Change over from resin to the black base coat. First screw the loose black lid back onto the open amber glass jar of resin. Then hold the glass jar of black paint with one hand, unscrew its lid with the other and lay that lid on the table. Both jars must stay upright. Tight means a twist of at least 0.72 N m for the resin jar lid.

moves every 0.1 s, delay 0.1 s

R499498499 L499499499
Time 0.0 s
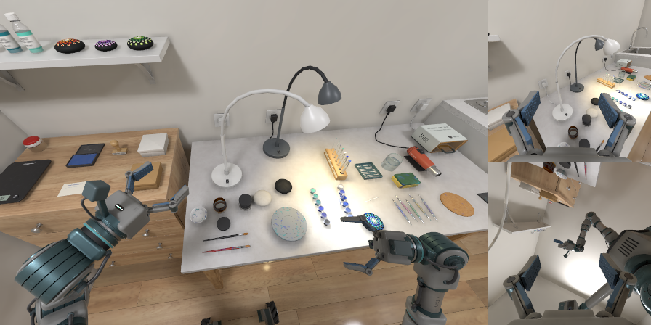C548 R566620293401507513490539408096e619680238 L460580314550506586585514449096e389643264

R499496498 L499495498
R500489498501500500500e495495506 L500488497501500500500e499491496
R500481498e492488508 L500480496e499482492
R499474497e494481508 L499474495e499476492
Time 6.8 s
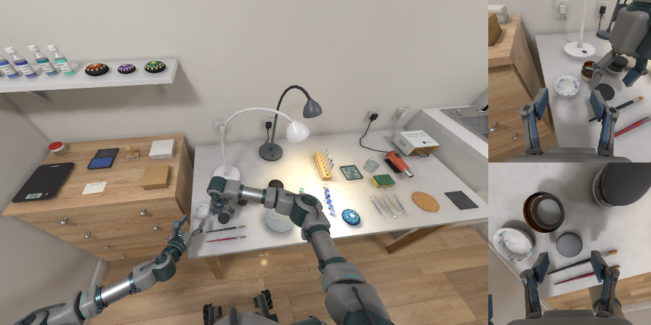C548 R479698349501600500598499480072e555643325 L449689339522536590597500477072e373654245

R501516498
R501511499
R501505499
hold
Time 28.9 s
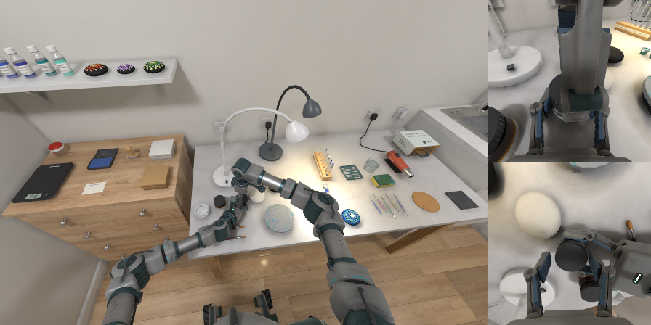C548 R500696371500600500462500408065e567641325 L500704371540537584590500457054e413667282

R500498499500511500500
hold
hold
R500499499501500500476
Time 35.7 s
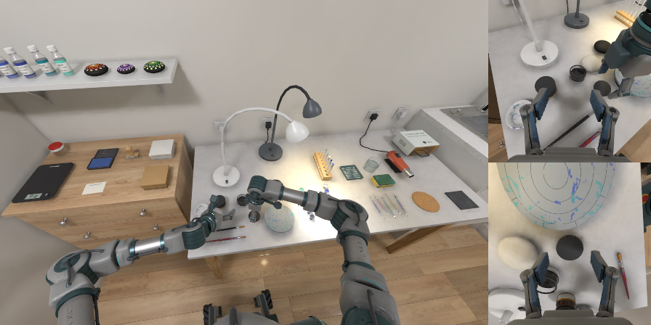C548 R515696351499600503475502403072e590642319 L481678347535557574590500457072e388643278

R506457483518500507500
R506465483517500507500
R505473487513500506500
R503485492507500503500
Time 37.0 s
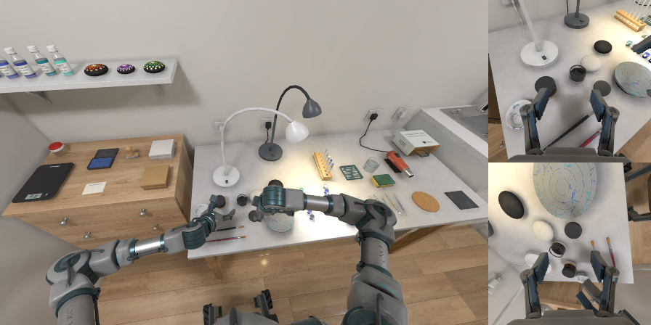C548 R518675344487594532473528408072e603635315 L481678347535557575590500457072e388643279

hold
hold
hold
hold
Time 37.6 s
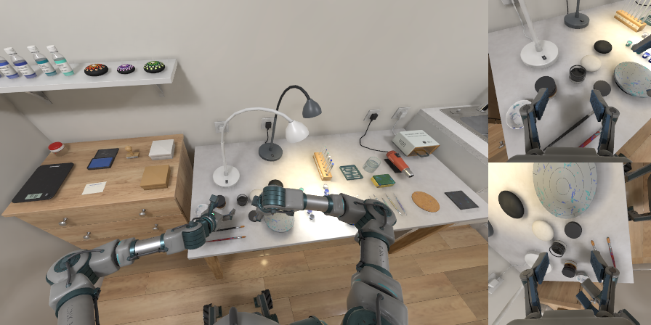C548 R518675344487594532473528408072e603635315 L481678347535557575590500457072e388643279

done
